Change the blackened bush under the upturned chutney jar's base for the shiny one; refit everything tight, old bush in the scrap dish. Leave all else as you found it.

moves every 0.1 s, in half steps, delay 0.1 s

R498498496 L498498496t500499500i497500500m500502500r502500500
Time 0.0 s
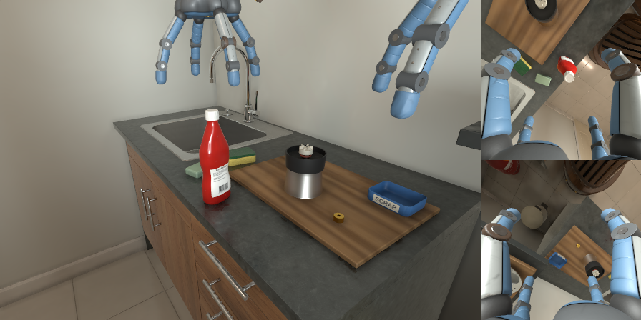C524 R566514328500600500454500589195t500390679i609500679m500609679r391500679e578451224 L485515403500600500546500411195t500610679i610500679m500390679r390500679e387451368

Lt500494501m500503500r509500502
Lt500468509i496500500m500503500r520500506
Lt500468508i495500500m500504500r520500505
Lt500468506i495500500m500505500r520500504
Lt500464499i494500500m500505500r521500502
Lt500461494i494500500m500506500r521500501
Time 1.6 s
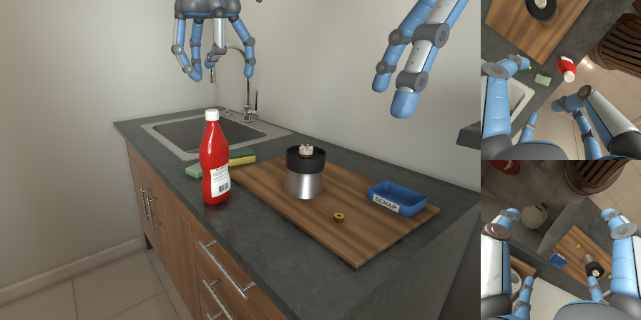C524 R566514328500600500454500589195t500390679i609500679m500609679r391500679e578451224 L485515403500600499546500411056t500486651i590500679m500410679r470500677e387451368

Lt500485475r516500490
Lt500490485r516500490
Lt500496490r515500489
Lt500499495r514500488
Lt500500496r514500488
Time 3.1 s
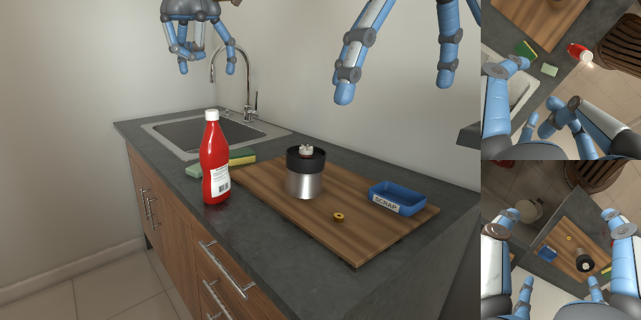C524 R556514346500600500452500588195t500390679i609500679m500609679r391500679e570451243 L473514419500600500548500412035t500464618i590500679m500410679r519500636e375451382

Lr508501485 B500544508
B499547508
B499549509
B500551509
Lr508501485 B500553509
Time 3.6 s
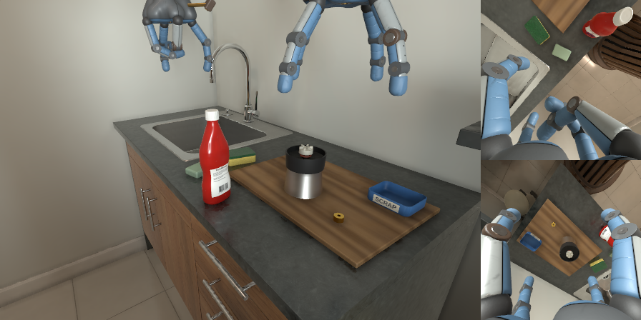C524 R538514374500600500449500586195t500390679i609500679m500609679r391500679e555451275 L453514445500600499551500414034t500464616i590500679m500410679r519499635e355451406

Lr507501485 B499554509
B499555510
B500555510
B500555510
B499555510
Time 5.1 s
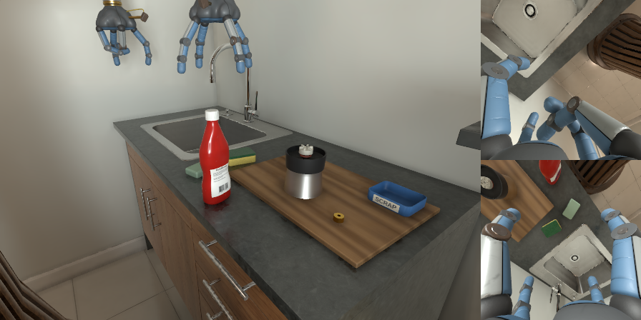C524 R482514454500600500441500580195t500390679i609500679m500609679r391500679e509451354 L390514515500600499559499420034t500464615i590500679m500410679r520499632e297451466

Lr506501486 B500525504
B500520504
B500515503
B500511502
B500506501
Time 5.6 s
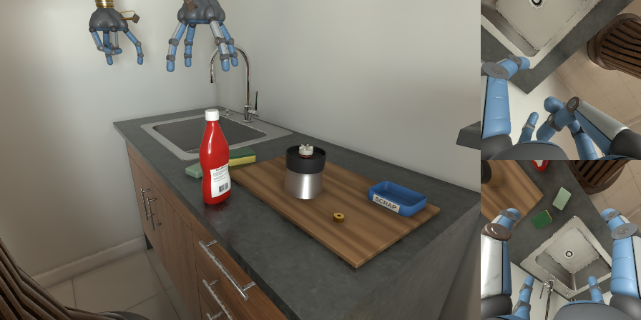C524 R473514464500600500439500579195t500390679i609500679m500609679r391500679e503451364 L381514524500600499561499421034t500463614i590500679m500410679r520499633e290451473

hold
hold
hold
L498498498
hold
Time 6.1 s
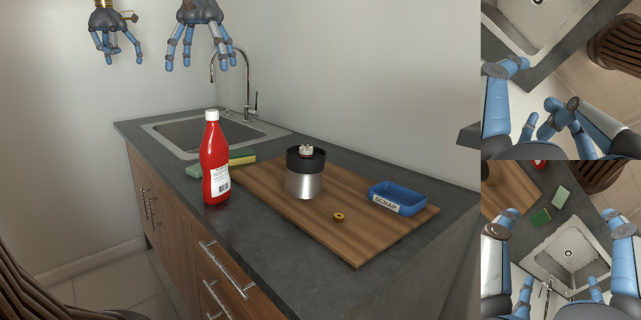C524 R473514465500600500439500579195t500390679i609500679m500609679r391500679e503451365 L380514524500600500561500421034t500463613i590500679m500410679r520499633e289451473

hold
hold
hold
hold
hold
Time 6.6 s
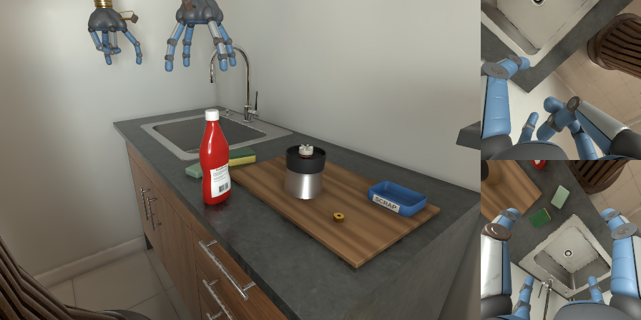C524 R473514465500600500439500579195t500390679i609500679m500609679r391500679e503451365 L380514525500600499561499421034t500464615i590500679m500410679r521500632e289451473

R500500496 L500500496
R498512498e498512506 L498512498e504514504
R498528498e500528506 L498528498e504530504
R498542498e498540504 L500540498e504542504
R500548498e498542502 L500548498e504544502
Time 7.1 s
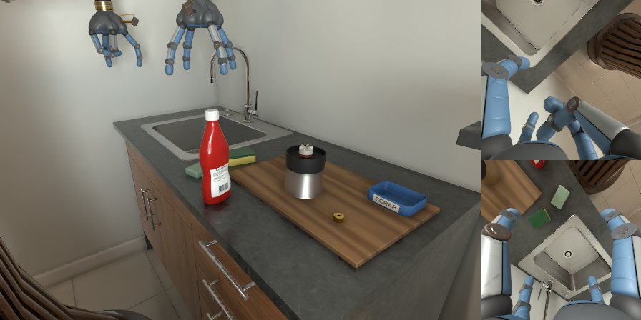C524 R473517465500600500439500579195t500390679i609500679m500609679r391500679e502454365 L380518525500600499561500421034t500463614i590500679m500410679r521499632e289455473

R500548496e498542502 L500548496e504544500
R500540496e498540504 L500540496e504542502
R500536496e500538504 L500534496e504540504
R498534496e500538504 L498534496e504540504
R500526496e502534506 L498526496e502536506
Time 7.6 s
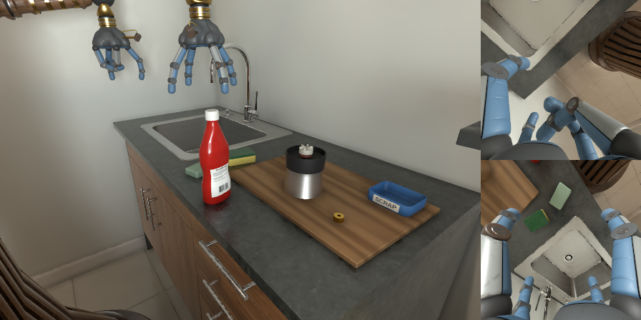C524 R473530465500600500439500579195t500390679i609500679m500609679r391500679e502466365 L380531525500600499561500421034t500463613i590500679m500410679r521499632e290467473

R500512498e502518506 L500512498e501522508
L500500498
hold
hold
hold
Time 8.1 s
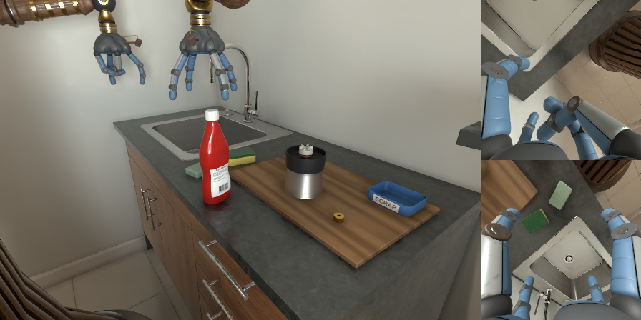C524 R473533465500600500439500579195t500390679i609500679m500609679r391500679e503471365 L380534525500600500561500421034t500463614i590500679m500410679r521500632e289471473

R502498494500506500500t500502500i498500500m500498500r502500500 L505500488500502498500
R505498490500512500500t500508500i492500500m500492500r508500500 L511504479500504498500
R509500487500520500500t500512500i488500500m500488500r512500500 L523506461502510496500
R515500481500528500500t500511500i489500500m500489500r511500500 L536508446503514492500
R524498475500536500500t500508500i489500500m500489500r511500500 L547514431503518490500e503516484
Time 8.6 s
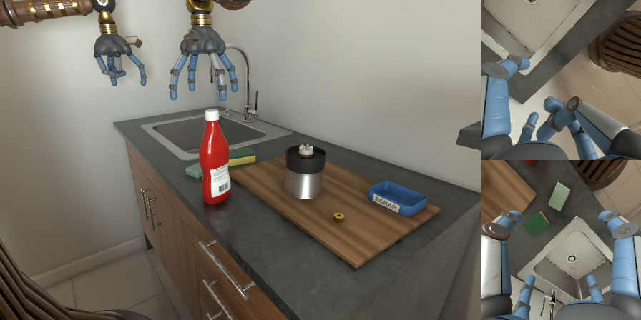C524 R474534464500600500447500585184t500398679i602500679m500602679r398500679e502472363 L383535521502600500557499418034t500463614i590500679m500410679r521500632e289473472

R528498472500546500500t500505500i489500500m500489500r511500500 L553516419503524488500e503514484
R532498466500554500500t500505500i489500500m500489500r511500500 L556516415503530486500e499514480
R536500462500560498500t500506500i489500500m500489500r511500500 L556516413503534482500e497510480
R541500459500564498500t500507500i489500500m500489500r511500500 L556518413503536480500e495508482
R541500457500566500500t500508500i489500500m500489500r511500500 L556518415503536480500e499506486
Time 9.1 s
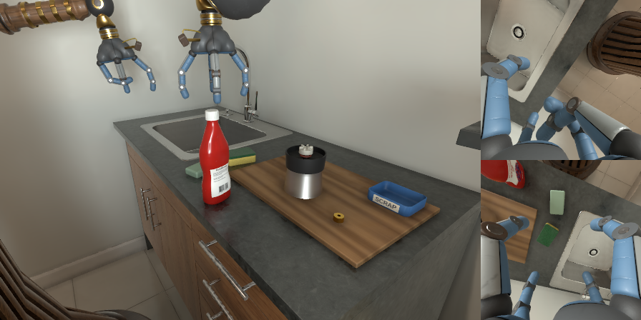C524 R484534455500600500497500600154t500410679i584500679m500584679r416500679e499481352 L399541497516599501532496405034t500463614i590500679m500410679r521500632e288477465

R541498455500568500500t500508500i489500500m500489500r511500500 L559518418503538480500e502506494
R543500457498568500500t500509500i489500500m500489500r511500500 L561518420503538480500e508508499
R545500457498568500500t500509500i489500500m500489500r511500500 L563520422503538480500e514510503
R545500457500568498500t500509500i488500500m500488500r512500500 L567518426503538480500e519512509
R543500457500568498500t500509500i488500500m500488500r512500500 L571518428503538480500e527514514
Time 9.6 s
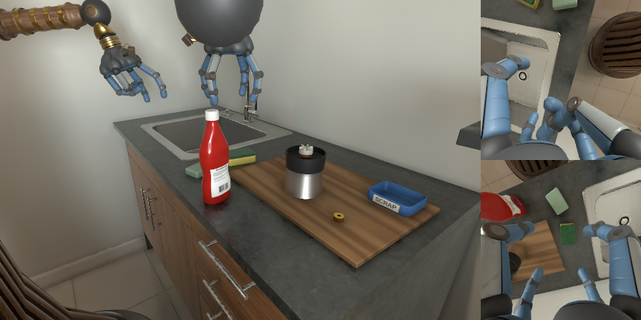C524 R495533444499600500554500584128t500422679i569500679m500569679r431500679e494488343 L415545477531595497499497400034t500463613i590500679m500410679r521500632e290479464

R541500455498566500500t500510500i488500500m500488500r512500500 L573520429503538480500e535516516
R543500457498566500500t500511500i487500500m500487500r513500500 L574520435503538480500e541516521
R543502457498568498500t500512500i487500500m500487500r513500500 L576520437503536478500e549518523
R543502457500568498500t500512500i487500500m500487500r513500500 L580520443503536480500e556520526
R543502457500568498500t500513500i487500500m500487500r513500500 L584520447503538480500e566522526
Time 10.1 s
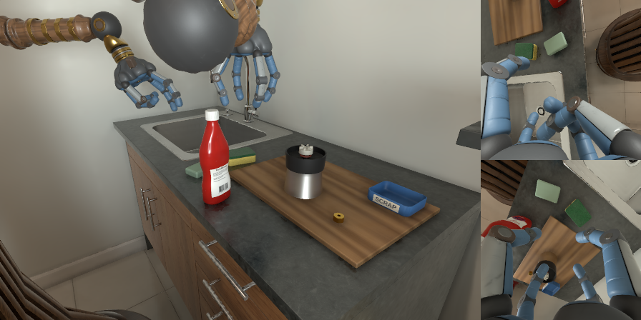C524 R507534433500600500595500532094t500438679i551500679m500551679r449500679e486495336 L436551458545588486463504407034t500463615i590500679m500410679r521500631e300483469

R543502457500568498500t500513499i487500499m500487499r513500499 L587520451503538478500e572522527
R541504457500566500500t500513499i488500499m500488499r512500499 L591520458503538478500e578520529
R543504455498566500500t500513500i494500500m500494500r506500500 L595520464503538480500e586530508
R543506455498568500500t500512500i496500500m500495500r504500500 L596520470505536480500e586552465
R541508459500566498500i499500500m500499500r501500500e489508491 L596520478505536480500e586566433
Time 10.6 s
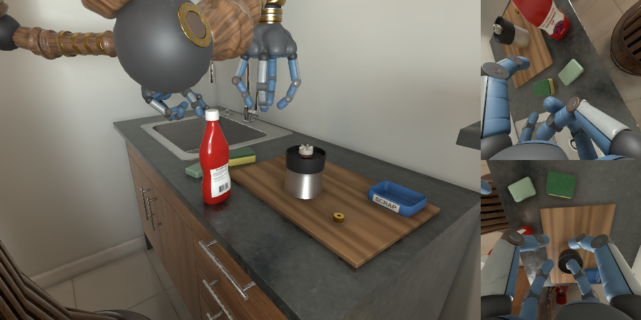C524 R520535420499600500592501461055t500460679i534500679m500534679r466500679e478500331 L464557445553579468431518430034t500463614i590500679m500410679r521500632e326493472

R539508458500564498500t500507496i485500494m500485494r515500494e493506492 L593518484505534480500e593566420
R532508464500556500500t500503500i499500500m500499500r501500500 L581516487503528484500e587552423
R528508472500546500500t500507498i490500496m500489496r510500496 L565514490503524486500r505500487e579540431
R524506475498540498500t500516493i480500489m500480489r520500489 L559512492505522488500e579534429
R517506481498530498500t500500501i505500502m500505502r495500502 L537518492505514492500e566536404
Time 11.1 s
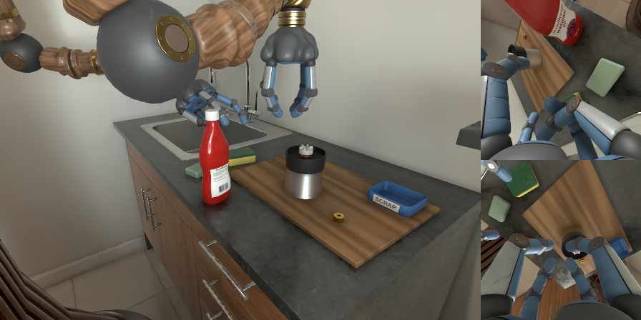C524 R530538411499600500558501419035t500470677i525500676m500525676r475500676e475502329 L487562440553571454417532454034t500463613i590500679m500410679r521500632e349506453

R509504489500516498500 L505526490504506496500e544534377
R501500492500508500500 L490524493e543528368
R498498494500506500500i507500503r493500503 L496510494502500500500e560516374
R500500498500504498500 L508498497502502500500e580506381
R502502498500504500500 L520484501500504498500r505500487e600494386
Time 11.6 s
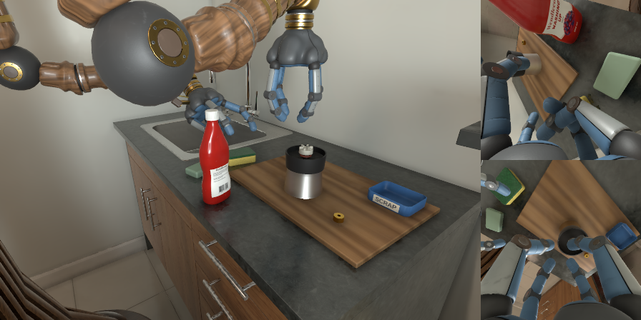C524 R532539408500600500547500412042t500469678i531500679m500531679r469500679e474502329 L490567438553570452416535459034t500463614i590500679m500410679r521500631e359512426

R502502496500506500500 L520482499e592488412
R502500496500506500500 L514488503502502500500
R500498496500506500500 L506496500502504500500
R498498498 L502500500
R498500498500504498500 L504500498500502498500
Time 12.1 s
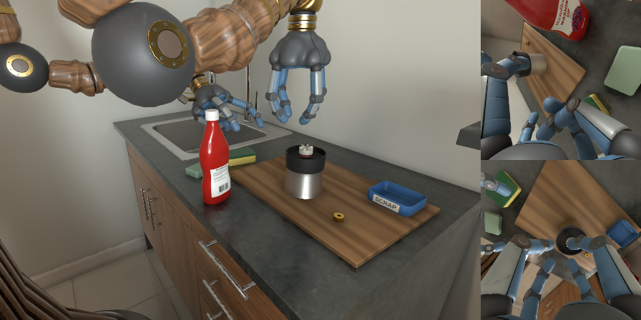C524 R534539407499600500542500409043t500469679i532500679m500531679r468500679e474502329 L495564438552569450415537463033t500463614i590500679m500410679r521499631e377510409

R500500498500506498500 L504500498
R502500496500506500500 L504500498502502498500e529492486
R502500496500506500500 L506502496502504498500e531492486
R500500496500506500500 L506502496e529494492
R500500498500506500500 L504502500500502500500
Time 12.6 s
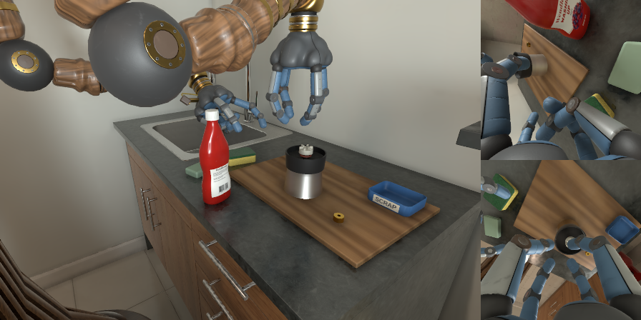C524 R535540407500600500537500407043t500469679i532500679m500531679r468500679e473503329 L498565438552568449415539465033t500463613i590500679m500410679r521499631e382509406

R500500498500506500500 L504500498500504498500
R500500496500506500500 L506500498
R500500496500506500500 L504500496500502498500
R500500496498506500500 L504500498500504498500e525492492
R500500498498504500500 L504500498e529490492
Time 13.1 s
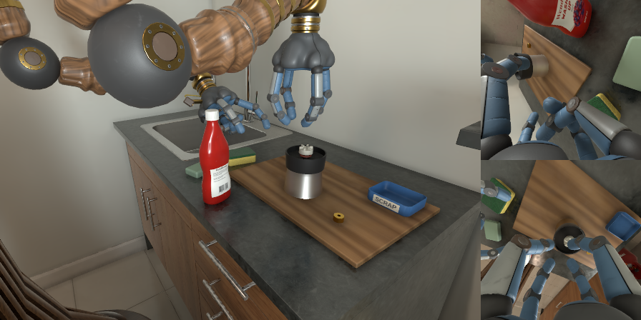C524 R535540406500600500532500405043t500469679i532500679m500531679r468500679e473503329 L499565438551568448414540467033t500463612i590500679m500410679r521499631e385508405

R500500498500504498500 L506502496502502498500e524490494
R500500496500506498500 L506502498502502498500e522492497
R500500496500506500500 L506500498500504498500r505501487e524494500
R502504494500516500500 L518506493500508496500e540486501
R509510489500532500500 L545518487503518492500
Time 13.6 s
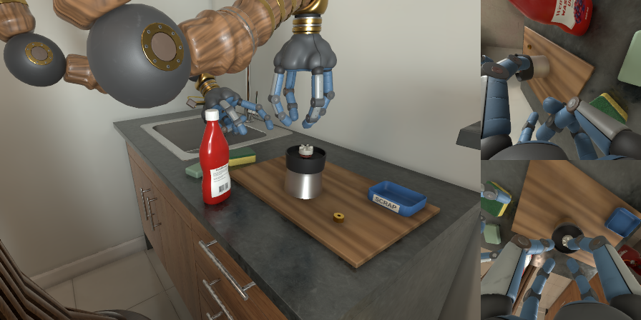C524 R536541405500600500527500404043t500469679i532500679m500531679r468500679e473503329 L502566437551567446414541471034t500463614i590500679m500410679r522499630e390506404

R515516485500542500500 L563524482503524488500r505500487
R513522487500544500500 L570530478505524488500r505500487
R507522490500542500500 L568536470505524488500
R502516494500536498500 L552534469505520488500
R498510498500528498500 L534528474505516490500
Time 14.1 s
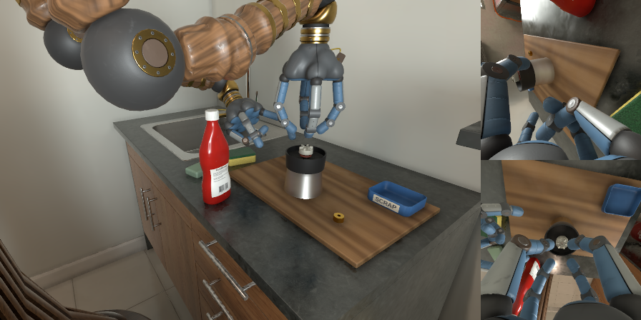C524 R540547402499600500486500401043t500469679i532500679m500531679r468500679e469504330 L520575430544563436415551492033t500463613i590500679m500410679r522499631e414495412

R494504500500518498500 L515520481502510494500
R496502500500510500500 L505510488502506496500r505500487
hold
hold
Lr505501487
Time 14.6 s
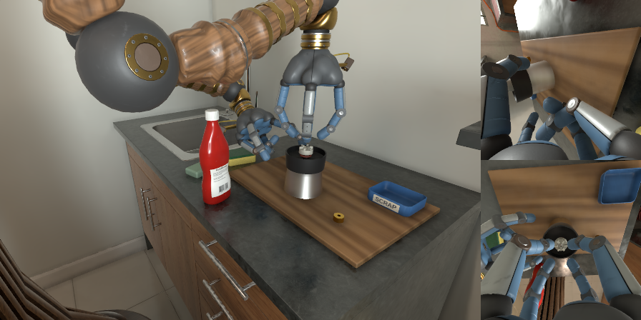C524 R540548402499600500474500403043t500469679i532500679m500531679r468500679e469504330 L524579427542562434417555499033t500463612i590500679m500410679r521499631e418493415

hold
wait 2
R496496500 Lr505500487
R494496500 L494498502
R494496500 Lr505500487
L496498502
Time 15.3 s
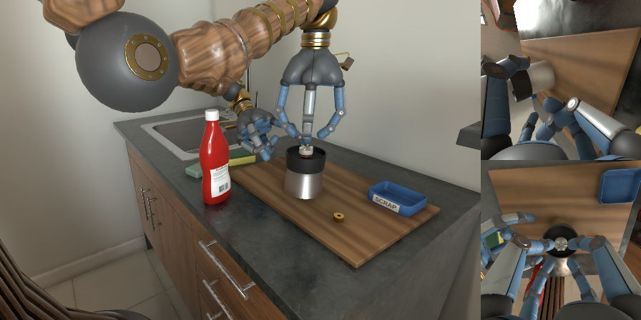C524 R540548401499600500474500403043t500469679i532500679m500531679r468500679e468504330 L524579427542563434417555499034t500463612i590500679m500410679r521499631e417493415

hold
hold
R498502500500502498500 L503500492
R498508500500506498500 L509504483r505500487
R498516500500508500500 L518510467
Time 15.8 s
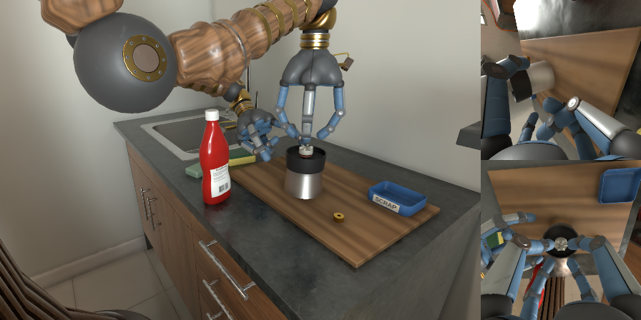C524 R540549401500600500472500404043t500469679i532500679m500531679r468500679e468505330 L525580425542562434417555499033t500463613i590500679m500410679r522499631e418493415

R498524502500508500500 L527514454r505501487
R498528502500510500500 L529516448
R498526500500510500500 L527516452
R498520500500510498500 L521512461
R496516500500510498500 L512508473r505500487
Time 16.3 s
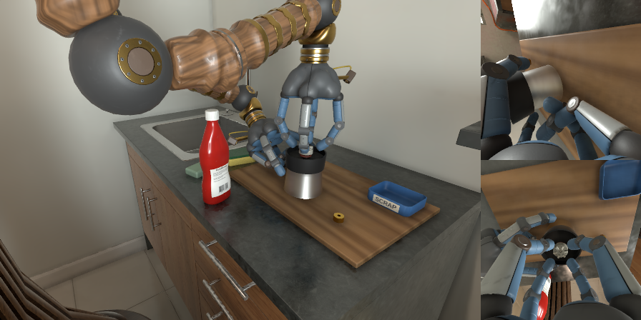C524 R540556401500600500464500407043t500469679i532500679m500531679r468500679e466505330 L533585412542562434417555499034t500463614i590500679m500410679r522500631e423489415

R494508502500508500500 L507504484
R496504502500504500500 L503502490
hold
L498498498
hold
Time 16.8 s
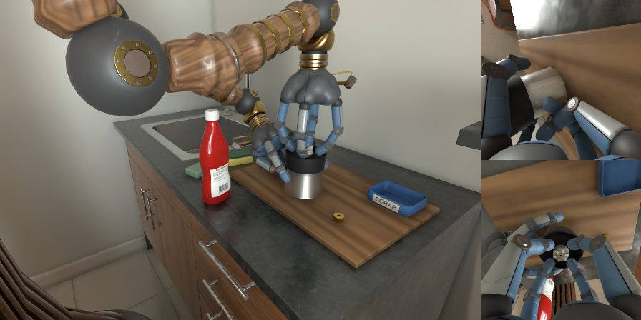C524 R540558402500600500460500408043t500469679i532500679m500531679r468500679e465506331 L535586410542562434417555499033t500463613i590500679m500410679r522500631e425488416

L496496500
hold
Li488500500m500512500
Li480500501m500520501
Li480500501m500520501
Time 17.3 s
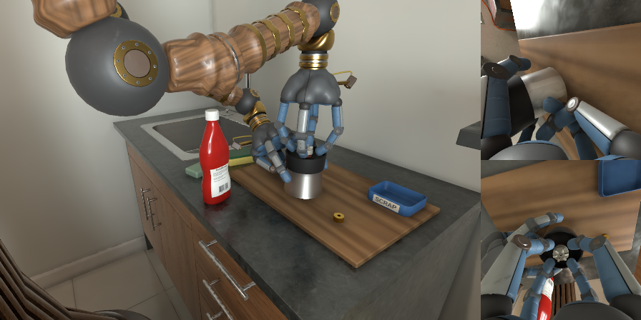C524 R540558402500600500460500408043t500469679i532500679m500531679r468500679e465506330 L535586410542562434417555499024t500463612i581500679m500419679r522500631e425488416

Li484500499m500516499
Li486500498m500514498
Li482499498m501517498
Li481497498m503519498
Li481494498m506519498
Li481491498m509519498
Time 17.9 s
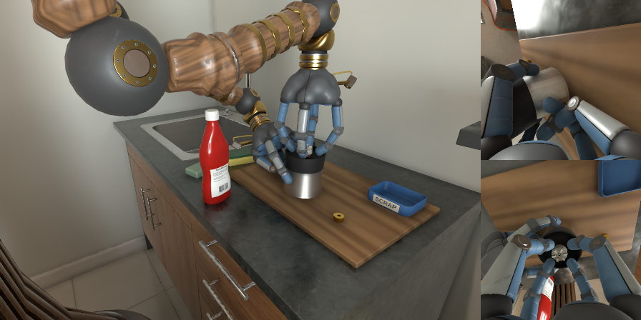C524 R540558402500600500460500408043t500469679i532500679m500531679r468500679e465506330 L535585410542562434417555499014t500463614i571503679m497430679r522500630e425488415

Li481488497m511519497
hold
hold
R496498502t500505500i494500500m500494500r506500500e512498497
R496498504500498500500t500511500i488500500m500489500r512500500 Le512492505
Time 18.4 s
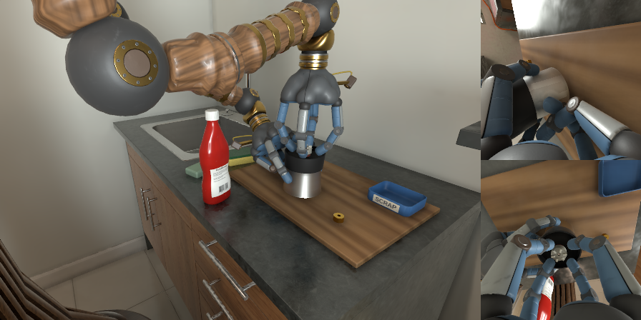C524 R540558402500600500460500408043t500469679i532500679m500531679r468500679e465506331 L535585410542562434417556499013t500463614i571502679m498430679r522500631e425488416

Rt500512500i487500500m500488500r513500500
R498498504500496500500t500506500i494500499m500494499r506500499
R498500502t500504496i494500495m500494495r509499494
R496504500500496500500t500509492i485499489m500485489r517498488
R496502500500486500500t500511492i482499489m500483489r519498488
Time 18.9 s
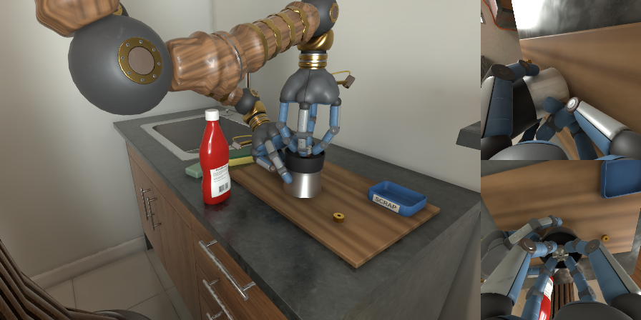C524 R540558402500600500463500407028t500476679i523501679m500523678r476501679e467505330 L535585410542562434417556499013t500463613i571502679m498430679r522500631e425487415

R498498500500472500500t500509495i487499493m500489494r514499492
R498496502500454500500
R498496502500438500500i488498494m500490495
R496496500500420498500t500509495i487498493m500489494r515499492
R496496500500408498500t500511494i484498491m500486492r518499490e519494485
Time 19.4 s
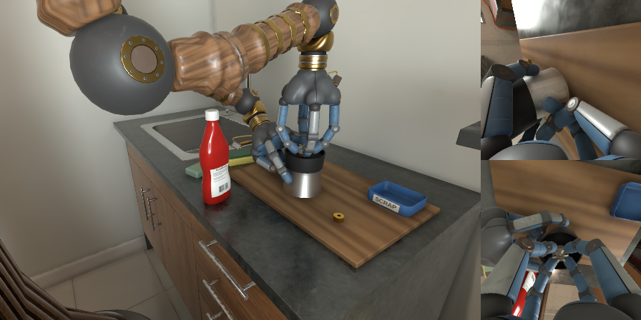C524 R540558402500600500513500401027t500476678i523501678m500522677r476500678e467505329 L535585410542562434417556499013t500463612i571502679m498430679r522500631e425487415

R496496500500402500500t500513493i482498490m500484491r520499489
R498496500500400502500i481498489m500483491r520498489
R498496500500398502500t500513493
R496496500500398500500m500484491e527490482
R496496500500400500500
